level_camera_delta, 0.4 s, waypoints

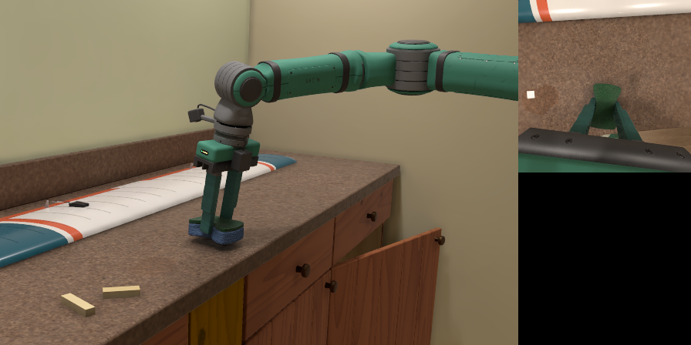R -70 323 1150, -14 98 11, 63 0 78, 42. Camera 362, 1 19 98, 100 -4 0

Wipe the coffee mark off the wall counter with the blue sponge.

R509517519500500500499
